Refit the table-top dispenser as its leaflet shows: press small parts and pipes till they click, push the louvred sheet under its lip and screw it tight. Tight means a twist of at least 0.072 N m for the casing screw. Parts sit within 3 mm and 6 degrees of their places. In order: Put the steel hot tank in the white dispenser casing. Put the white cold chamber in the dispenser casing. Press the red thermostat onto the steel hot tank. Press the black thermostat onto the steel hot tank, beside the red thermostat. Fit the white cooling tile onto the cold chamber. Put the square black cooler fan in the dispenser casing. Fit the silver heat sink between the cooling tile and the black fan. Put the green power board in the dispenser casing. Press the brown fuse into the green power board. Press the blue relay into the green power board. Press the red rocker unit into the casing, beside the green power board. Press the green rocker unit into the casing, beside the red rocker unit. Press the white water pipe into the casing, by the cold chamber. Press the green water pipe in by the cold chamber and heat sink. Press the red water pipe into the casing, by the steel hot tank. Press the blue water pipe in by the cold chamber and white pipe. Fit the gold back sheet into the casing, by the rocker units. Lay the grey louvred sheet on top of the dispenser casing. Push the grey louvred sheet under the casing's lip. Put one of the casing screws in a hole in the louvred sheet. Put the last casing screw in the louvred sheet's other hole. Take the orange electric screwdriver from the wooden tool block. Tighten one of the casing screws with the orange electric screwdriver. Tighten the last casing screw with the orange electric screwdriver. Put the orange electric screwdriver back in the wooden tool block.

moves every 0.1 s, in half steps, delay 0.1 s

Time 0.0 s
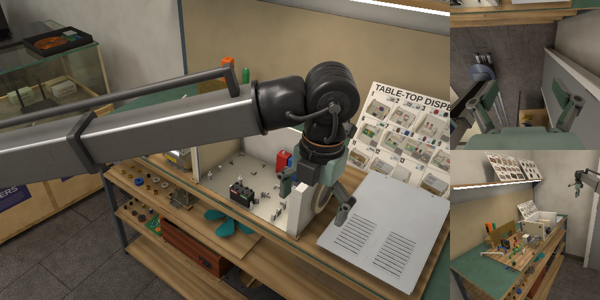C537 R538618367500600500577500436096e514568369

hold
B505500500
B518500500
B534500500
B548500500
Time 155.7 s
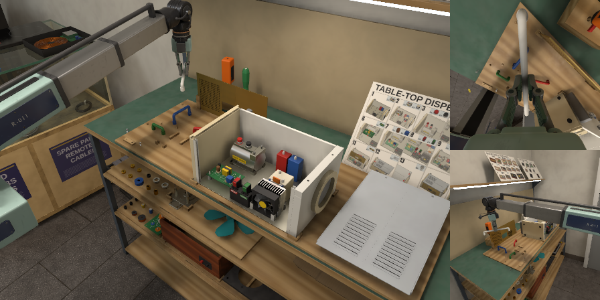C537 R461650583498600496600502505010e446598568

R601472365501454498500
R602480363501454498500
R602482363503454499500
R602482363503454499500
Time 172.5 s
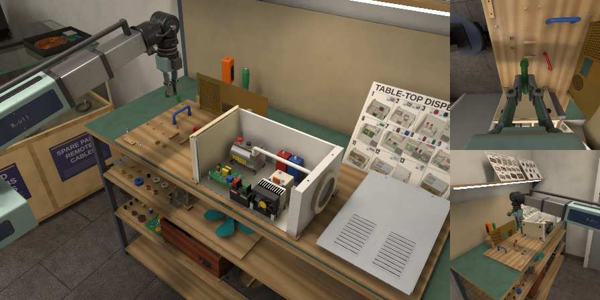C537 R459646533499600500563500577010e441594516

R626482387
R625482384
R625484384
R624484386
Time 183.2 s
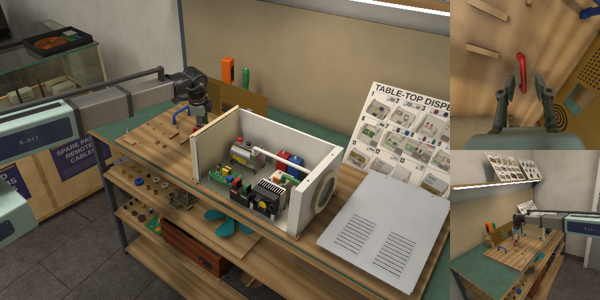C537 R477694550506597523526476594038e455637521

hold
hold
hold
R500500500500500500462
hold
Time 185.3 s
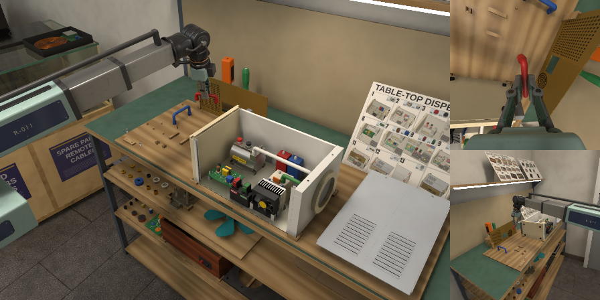C537 R485650543508597523532476592010e461599514

R606422403500510500500
R613446396500510500500
R616464391500510500500
R620476388500508500500
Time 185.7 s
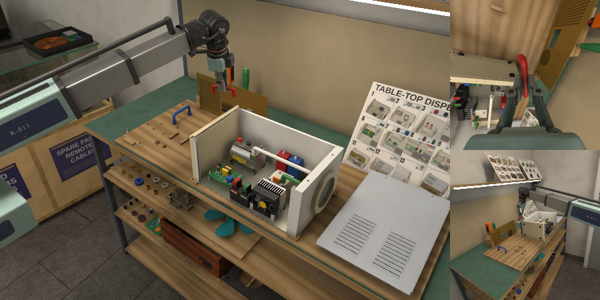C537 R500640529509597523537476590010e472590505

R621482387500508500500
R621486387500508500500
R620494388
R617506389498506499500
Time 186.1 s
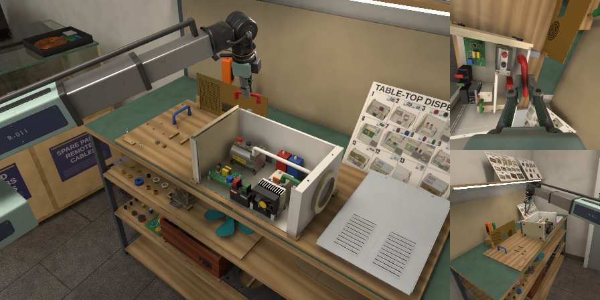C537 R522637508510597523541475588010e494587486

R603540404
R577584428
R548618457
R522634479
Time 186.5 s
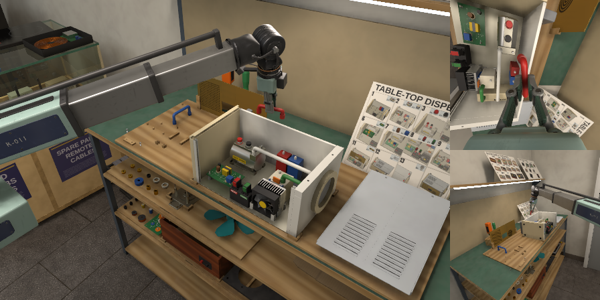C537 R536644496510597522542476587010e506591476

R508624491
R502608497
R501584498
R500562500
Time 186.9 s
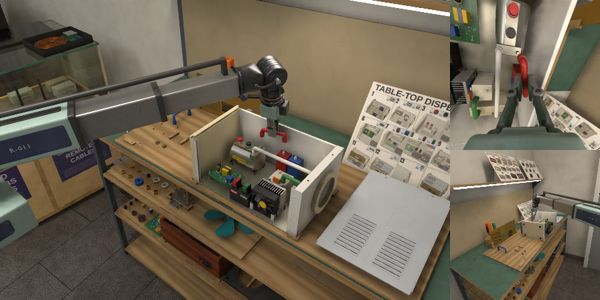C537 R538666494511597522542476587010e508612474

R500538500
hold
hold
hold
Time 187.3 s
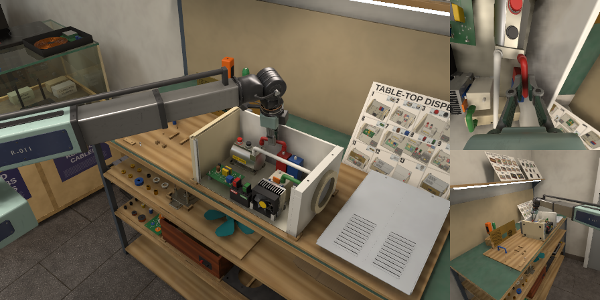C537 R538670494511597522542476587010e508616474

hold
R500502500
R500504500
R500508500
R500510500
R500512500
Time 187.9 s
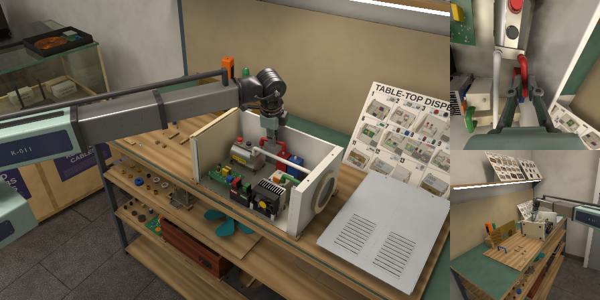C537 R538671494511597522542476587010e508617474

R500512500
R500512500
R500510500
R500510500
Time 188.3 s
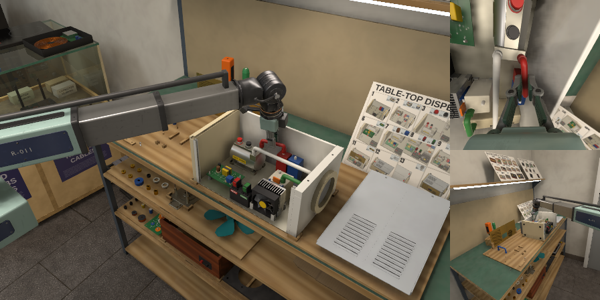C537 R538673494511597522542476587010e508618474

R500508500
R500508500
R500508500
R500510500
R500512500
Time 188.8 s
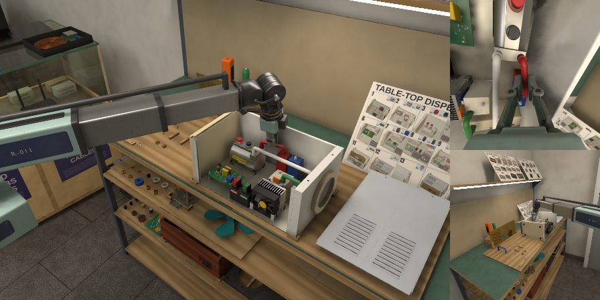C537 R538674494511597522542476587010e508620474

R500514500
R500516500
R500520500
R500522500
R500524500
R500526500
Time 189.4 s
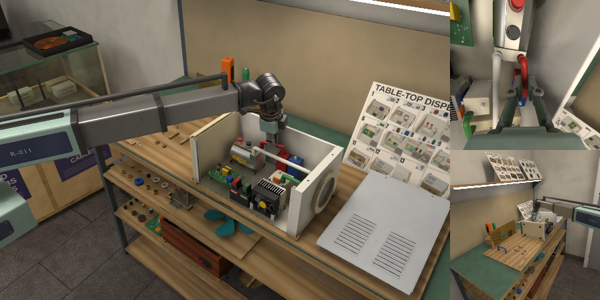C537 R538674494512597522542475587010e508620474

R499526502
R499530502
R502504501500500500500
R502504501499500502500
hold
